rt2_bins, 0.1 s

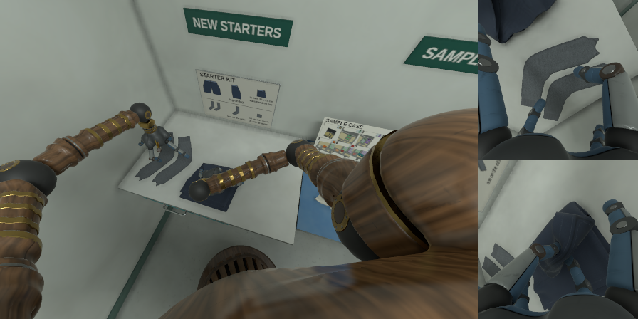R 552 -103 901, 50 -41 -77, -59 48 -64, 3, tips 0 -4 178, 116 0 177, 2 19 174, -116 0 177. L 795 144 949, 0 0 -100, -78 63 0, 89, tips 0 54 179, 146 0 157, 0 -55 179, -146 0 157. Base. Head -22 56. Camera 104 -26 1738, 51 -21 -83, -38 -93 0

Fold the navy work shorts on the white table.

0 125 131 123 126 126 128 255 128 128 128 128 128 128 128 128 128 128 128 128 128 128 128 128 128 128 138 128 128 128 128 128 128 128 128 128 128 128 128 128 128 128 128 128
